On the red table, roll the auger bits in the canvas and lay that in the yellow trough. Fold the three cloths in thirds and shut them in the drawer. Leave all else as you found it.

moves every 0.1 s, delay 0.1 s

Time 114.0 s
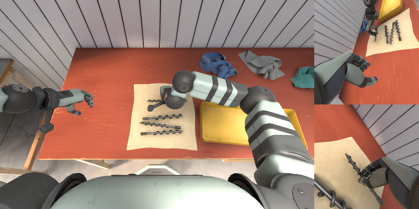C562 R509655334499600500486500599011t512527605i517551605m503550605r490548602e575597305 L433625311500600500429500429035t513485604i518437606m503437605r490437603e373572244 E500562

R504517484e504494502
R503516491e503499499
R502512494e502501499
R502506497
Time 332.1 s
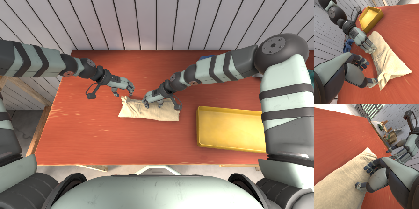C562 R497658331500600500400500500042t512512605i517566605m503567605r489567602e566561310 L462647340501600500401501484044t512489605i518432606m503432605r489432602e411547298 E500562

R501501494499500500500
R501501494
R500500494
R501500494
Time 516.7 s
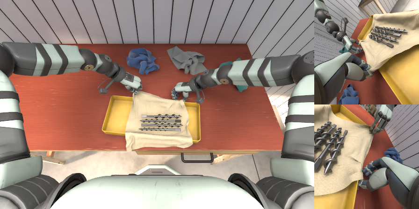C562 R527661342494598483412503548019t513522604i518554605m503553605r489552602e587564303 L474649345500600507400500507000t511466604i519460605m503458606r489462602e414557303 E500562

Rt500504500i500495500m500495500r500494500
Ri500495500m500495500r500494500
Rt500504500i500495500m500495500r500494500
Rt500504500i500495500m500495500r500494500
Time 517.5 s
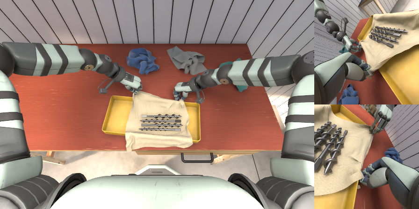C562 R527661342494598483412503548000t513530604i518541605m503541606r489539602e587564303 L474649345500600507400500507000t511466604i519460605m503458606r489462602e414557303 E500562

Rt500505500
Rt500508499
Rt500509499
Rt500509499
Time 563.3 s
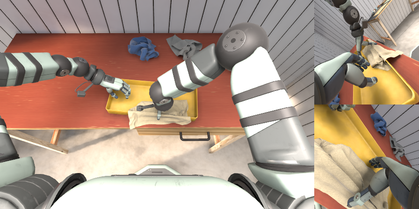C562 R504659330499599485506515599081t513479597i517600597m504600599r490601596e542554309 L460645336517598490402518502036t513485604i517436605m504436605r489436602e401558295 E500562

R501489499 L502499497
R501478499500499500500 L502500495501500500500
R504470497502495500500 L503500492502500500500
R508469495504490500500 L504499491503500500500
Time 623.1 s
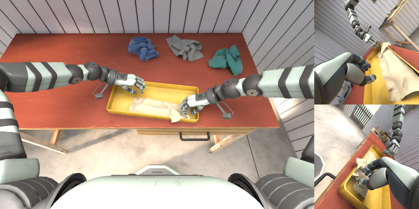C562 R536648321485599492402486513021t513523604i518556605m503556606r489556602e602553290 L478642342542591500409542500023t513479604i517444605m504443605r490443602e403567298 E500562

R509486521502501501500
R508488523503502502500
R508489523503502502500
R508489523503502502500
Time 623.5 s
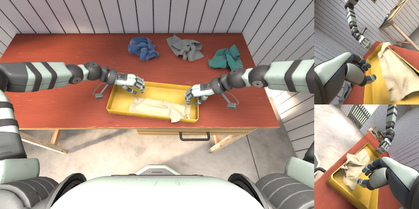C562 R540643331483598496402484514020t513523604i518556605m503556606r489556602e603552289 L478642342542591500409542500023t513479604i517444605m504443605r490443602e403567298 E500562

R508488522
R507488522502501501500
R507488523503502501500
R507490521503502501500
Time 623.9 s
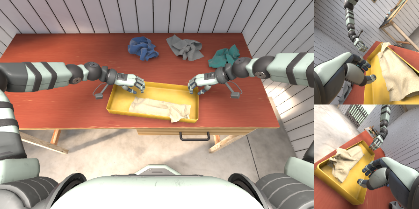C562 R543638342481598500403481516020t513523604i518556605m503556606r489556602e602552290 L478642342542591500409542500023t513479604i517444605m504443605r490443602e403567298 E500562

R507490519503502501500
R506491515502501501500
R504493511502501501500
R502496507
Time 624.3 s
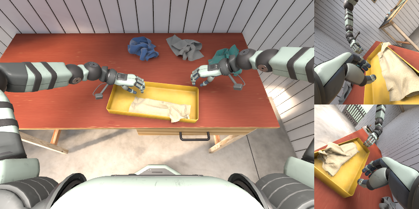C562 R546635348480598503404479517020t513523604i518556605m503556606r489556602e601552291 L478642342542591500409542500023t513479604i517444605m504443605r490443602e403567298 E500562

R501498502
hold
hold
Lt500501500i500499500m500499500r500499500
L503500495501500499500t500504500i500495500m500496500r500495500
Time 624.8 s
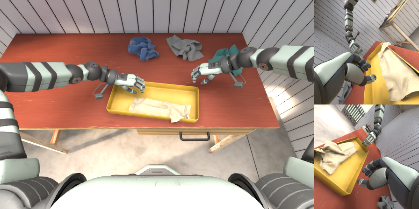C562 R546635349479598504404479517020t513523604i518556605m503556606r489556602e601553291 L478642342542591500409542500023t513479604i517443605m504443605r490443602e403567298 E500562

L507500491502499499500t500508500i500492500m500492500r500492500e496505498
Re501504501 L511500487503497498500t500510500i500489500m500490500r500490500e495504496
L513500484504497497500t500511500i500489500m500489500r500489500e496503497
L515500482504497497500t500509500i500491500m500491500r500491500e497503498
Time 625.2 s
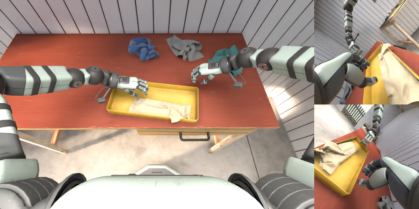C562 R546635349480598504404479517020t513523604i518556605m503556606r489556602e602554291 L482643337545589505411545499043t513488604i517432605m504433605r490432602e401568297 E500562

L516500482504497497500t500506500
L515500483504497497500
L515500483504497497500
L515500482504496497500
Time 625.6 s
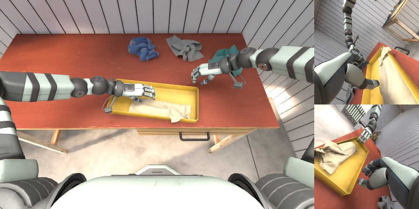C562 R546635349479598504404479517020t513523604i518556605m503556606r489556602e601554291 L489643331548587512413549498054t513494604i517427605m504427605r490427602e400570296 E500562

L515500482503496497500
L515500482503497497500
L516500483504497497500
L515501483504497497500
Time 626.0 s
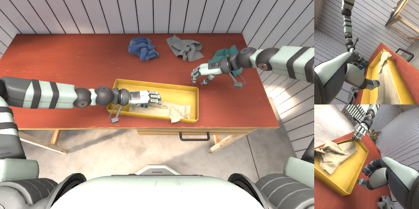C562 R546635349479598504404479517020t513523604i518556605m503556606r489556602e601554291 L496644324551584518415552496054t513494604i517427605m504427605r490427602e400573296 E500562

L515501483504497496500
L515500483504497496500
L515501482504497497500
L515503483504497497500
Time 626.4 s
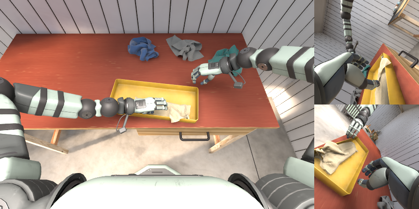C562 R546635349480598504404479517020t513523604i518556605m503556606r489556602e601554291 L502644318554580525418556496054t513494604i517427605m504427605r490427602e401578297 E500562

L515506484504497497500
L513511487504497496500
L512515489503498496500
L511517491503499496500
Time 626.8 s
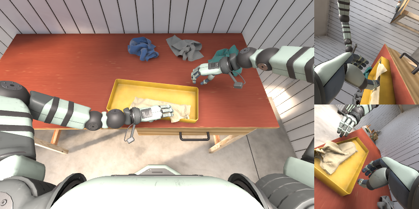C562 R546635349479598504404479517020t513523604i518556605m503556606r489556602e601554291 L508648313557576531421561495054t513494604i517427605m504427605r490427602e405587298 E500562

L511517492503499496500
L513515493503498497500
L515513494503498498500e513523500
L519508497e515518502
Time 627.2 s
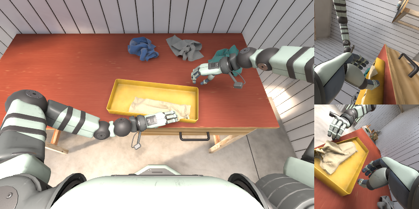C562 R546635349480598504404479517020t513523604i518556605m503556606r489556602e601554291 L514655310559572536423564496054t513494604i517427605m504427605r490427602e411597298 E500562

L520504499501500499500
L520501500
L517501501
L514500501
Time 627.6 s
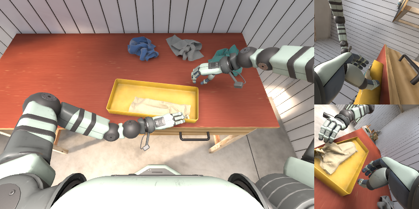C562 R546635349479598504404479517020t513523604i518556605m503556606r489556602e601553291 L522656310560572536424565497054t513494604i517427605m504427605r490427602e417601300 E500562

L509499500
L505499499
hold
hold
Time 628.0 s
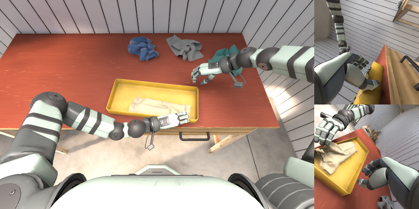C562 R546635349479598504404479517020t513523604i518556605m503556606r489556602e601553291 L525656311560572536424565497054t513494604i517427605m504427605r490427602e420601301 E500562

hold
hold
hold
L498499499
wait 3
L499498499
L500496500499500500500
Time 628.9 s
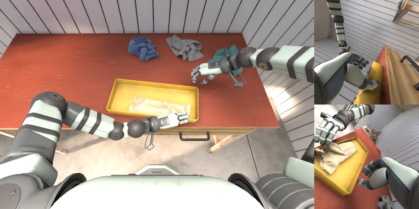C562 R546635349479598504404479517020t513523604i518556605m503556606r489556602e601553291 L524656311560572536424565497054t513494604i517427605m504427605r490427602e419601301 E500562

L500493501
L501492501
L501491502499499500500
L501491502
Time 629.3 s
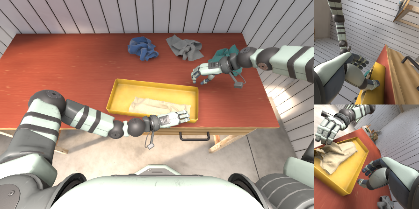C562 R546635349479598504404479517020t513523604i518556605m503556606r489556602e601553291 L525653312559572535424565496054t513494604i517427605m504427605r490427602e419599302 E500562

L500490501498498499500
L500490501498498499500
L501491502497497499500
L501492503497497500500
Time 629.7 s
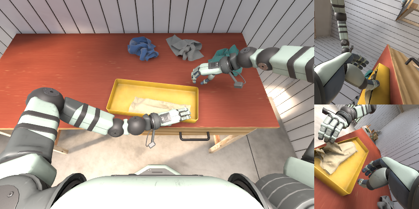C562 R546635349479598504404479517020t513523604i518556605m503556606r489556602e601553291 L525649313559573535425565492054t513494604i517427605m504427605r490427602e419597302 E500562

L502494504496497500500
L502496507496497501500
L502498508496497501500
L503498508496498501500
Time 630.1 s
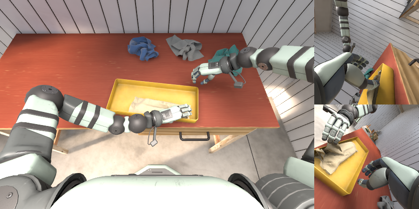C562 R546635349479598504404479517020t513523604i518556605m503556606r489556602e601553291 L526648315557575533425564485054t513494604i517427605m504427605r490427602e419595303 E500562

L503499507496498501500
L503499507497498501500
L502499507497498501500
L501499507497498501500
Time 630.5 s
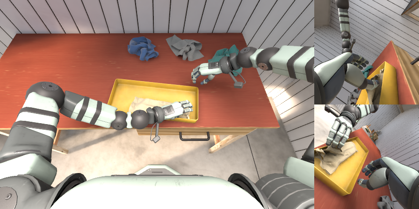C562 R546635349479598504404479517020t513523604i518556605m503556606r489556602e601553291 L528647319555578531424562480054t513494604i517427605m504427605r490427602e421593305 E500562

L501499504497498501500
L501500502
L500500501
hold
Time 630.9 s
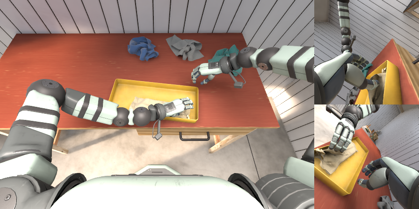C562 R546635349479598504404479517020t513523604i518556605m503556606r489556602e601553291 L528647321553579529424560476054t513494604i517427605m504427605r490427602e422592305 E500562

L499499499
hold
R500499499
R503497501500501500500 L500501501499499501500
R507495502500502500500 L501502504e501501500
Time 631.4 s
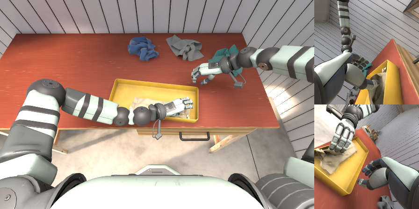C562 R546635349479598504404479518020t513523604i518556605m503556606r489556602e602553291 L528648321553580529424560475054t513494604i517427605m504427605r490427602e422592305 E500562

R511493504500504500500 L502502507498499501500
R514492505500505500500 L503504508497498502500
R515491505500505500500 L504504509497498502500
R516491505500505500500 L503504509497498502500
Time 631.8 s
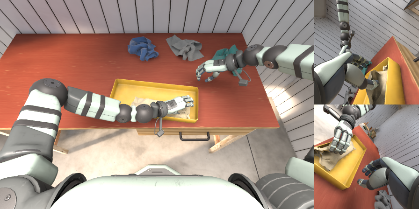C562 R552632352479598505405479524020t513523604i518556605m503556606r489556602e604553288 L530650325550582527423557471054t513494604i517427605m504427605r490427602e424592306 E500562

R516491505500505500500 L503504509497498502500
R515491506500505500500 L503504509497498502500
R515490506500505500500 L503504509
R515491505500505500500 L503504509498499501500
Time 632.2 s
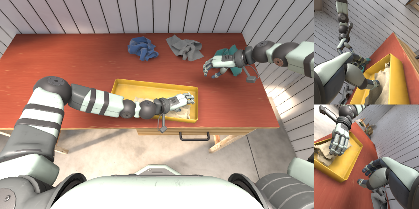C562 R559629355480598506407479531020t513523604i518556605m503556606r489556602e606552286 L531652329548584525422554467054t513494604i517427605m504427605r490427602e427591307 E500562

R515491505500505499500 L503505509497499501500
R515491505501505499500 L502504509497498501500
R516490506501505500500 L502505509497498501500
R516491505500505500500 L503504509498498501500
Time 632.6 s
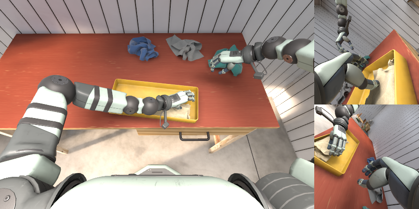C562 R566625357480598508410479537020t513523604i518556605m503556606r489556602e607551283 L533654333546586523422551463054t513494604i517427605m504427605r490427602e430591308 E500562

R515491506500505500500 L503504509
R515491506500505500500 L502506510499498501500
R516492506500506500500 L502507511t499502500
R517492506500507500500 L503508510500498500500
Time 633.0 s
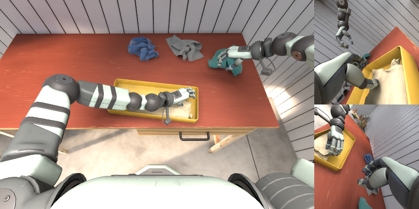C562 R573622360481598510413479544020t513523604i518556605m503556606r489556602e609551282 L534655338544587522423550460051t513491604i517427605m504427605r490427602e433591309 E500562

R516493506500507500500 L502509510t499505501
R516493507500507499500 L501509510500499500500t499507501e505511498
R515493506500506499500 L501509510t500509501e505509498
R513494506500505500500 L500509510t500512500
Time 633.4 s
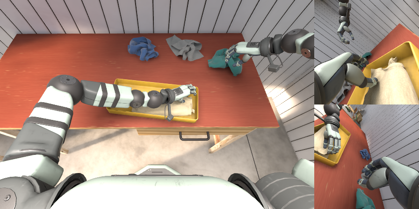C562 R580619363482598511417479552020t513523604i518556605m503556606r489556602e610550281 L536655342544587523424550459047t513487605i517427605m504427605r490427602e435592309 E500562

R510495504500504500500 L499509508t499514500
R507497503500503500500 L499510506t499515499
R503497502500502500500 L498510503t498517499
Lt497518499
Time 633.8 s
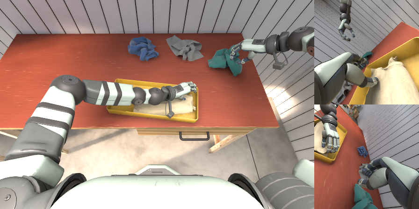C562 R583618365483598512420479556020t513523604i518556605m503556606r489556602e610551281 L536655345544587523424550459048t514488604i517427605m504427605r490427602e436592310 E500562

R499500500 Lt497519499
Lt497520499
Lt496521498
Lt496521498
R498500501 Lt496522497
Lt497522497
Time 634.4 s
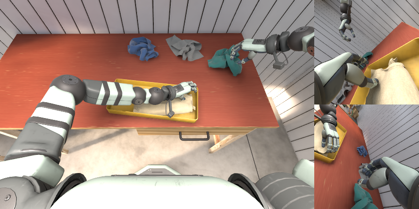C562 R583618365483598512420479556020t513523604i518556605m503556606r489556602e610551281 L536655345545586523424550459050t513490605i517427605m504427605r490427602e436592310 E500562

Lt497523496
Lt498523496
hold
hold
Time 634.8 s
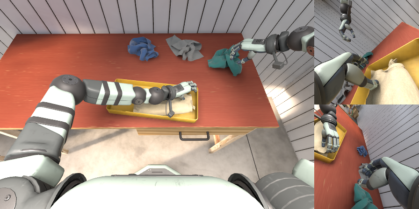C562 R583618365483598512420479556020t513523604i518556605m503556606r489556602e609551281 L536654345545586523424550459053t512493605i517427605m504427605r490427602e436592310 E500562

L495505499t499521496
L495497499t500520495
L493484500t500511497
L489472501501501500500t501495500
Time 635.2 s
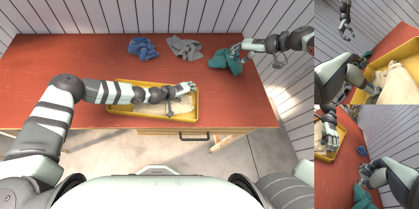C562 R583618365483598512420479556020t513523604i518556605m503556606r489556602e609550280 L535652344544587523423549459071t511511601i517427605m504427605r490427602e434589309 E500562

L479475502500501501500t501487503
L472482505499502502500t501486503
L467488508499502502500e476486496
L467490509499502502500e475487494
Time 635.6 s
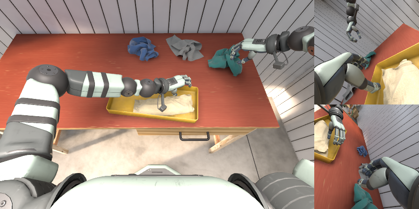C562 R583618364483598512420479556020t513523604i518556605m503556606r489556602e610550280 L525644347542588521421547460057t512497604i517427605m504427605r490427602e425581309 E500562

L467490509499502502500e478487494
L468489508499502503500t500499500e479486493
L467490507499502503500
R499499498 L467489507499502502500
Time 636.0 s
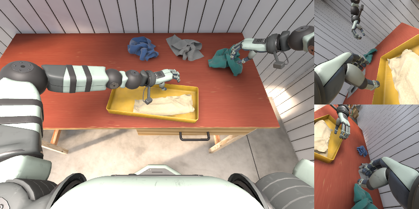C562 R583618364483598512420479556020t513523604i518556605m503556606r489556602e610550280 L512640351539590519419544462055t512495604i517427605m504427605r490427602e416575306 E500562

L467490508499503502500
L467490509499503503500
L467490508499502503500
L467489508499502502500
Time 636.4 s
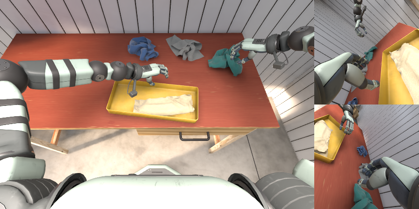C562 R583618364483598512420479556020t513523604i518556605m503556606r489556602e610550280 L498636354537592516416540464055t512495604i517427605m504427605r490427602e409569302 E500562

L468489508499502502500
L468490508499502503500
L468490508499502503500
L467490508499502502500e490494492
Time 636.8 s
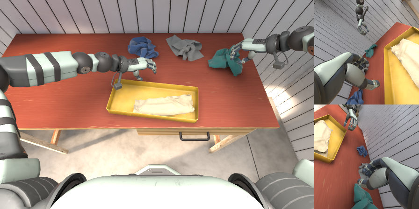C562 R583618364483598512420479556020t513523604i518556605m503556606r489556602e610550280 L485632358534593514413537466055t512495604i517427605m504427605r490427602e403565298 E500562

L470491507499502502500e491498493
L473491507e493496494
L479492505500501502500e497495497
L485495503
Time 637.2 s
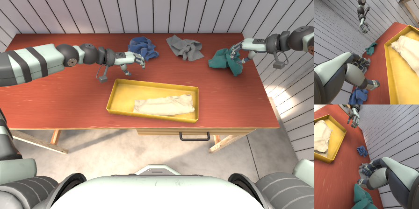C562 R583618364483598512420479556020t513523604i518556605m503556606r489556602e610550280 L474628361532594512412534467055t512495604i517427605m504427605r490427602e400563295 E500562

L492497501
hold
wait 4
L501499498
hold
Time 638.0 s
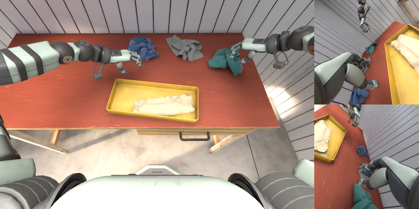C562 R583618364483598512420479556020t513523604i518556605m503556606r489556602e610550280 L472628362532594512412534468055t512495604i517427605m504427605r490427602e399562295 E500562

hold
hold
B498499500
B490497500
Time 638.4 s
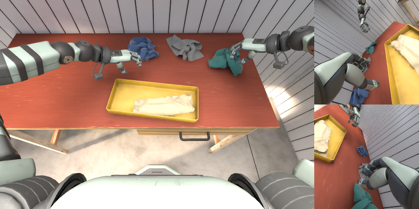C562 R583618364483598512420479556020t513523604i518556605m503556606r489556602e610550280 L472628361532594512412534468055t512495604i517427605m504427605r490427602e400562295 E500562

B479495500
B467492501
B457489501
B448486501
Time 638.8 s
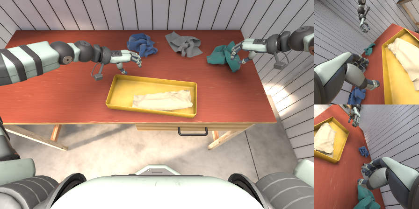C563 R583618363483598512420479556020t513523604i518556605m503556606r489556602e611550277 L473628360532594512412534468055t512495604i517427605m504427605r490427602e399562293 E500562

B442485501
B437483501
B435483501
B434483501
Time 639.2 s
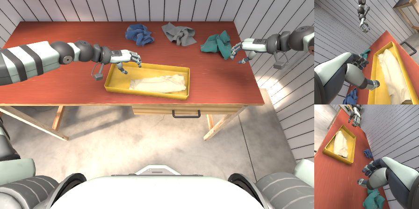C562 R583618364483598512420479556020t513523604i518556605m503556606r489556602e610550280 L472628361532594512412534468055t512495604i517427605m504427605r490427602e399562295 E500562

B434483501
B436483501
B441485501
B448486501
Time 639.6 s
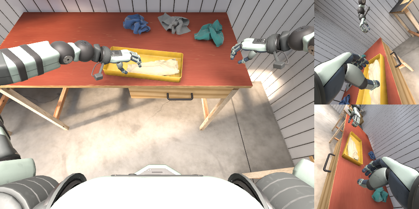C562 R583617365483598512420479556020t513523604i518556605m503556606r489556602e610550281 L472628362531594512412534468055t512495604i517427605m504427605r490427602e399562296 E500562

B458489501
B467491500
L499502502499501500500 B477494500
B489497500
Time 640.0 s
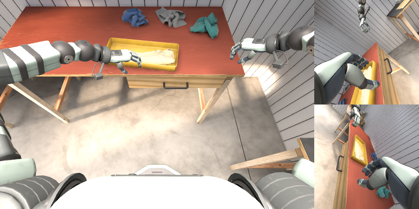C562 R583618365483598512420479556020t513523604i518556605m503556606r489556602e609551282 L472628362531594512411534468055t512495604i517427605m504427605r490427602e400562297 E500562

hold
hold
L498500500
hold
